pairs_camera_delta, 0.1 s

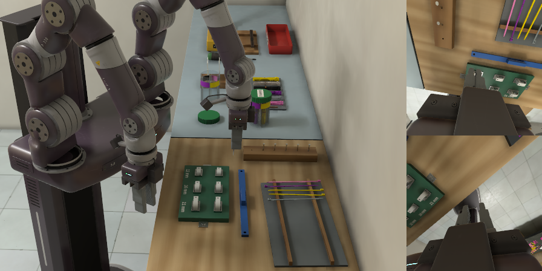R -136 159 1354, 1 87 49, -54 42 -73, 24. L 93 23 1618, -1 85 53, -4 53 -85, 5. Base. Camera 920, 0 -87 -49

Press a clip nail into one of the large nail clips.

R: position x=+0 y=+0 z=+0 rotation rx=+0.1 ry=+0.1 rz=-0.1 | L: position x=-32 y=+24 z=-42 rotation rx=-1.5 ry=+0.0 rz=+0.0 grip=-4 | base forward=+0 left=+0 turn_left=+0.0
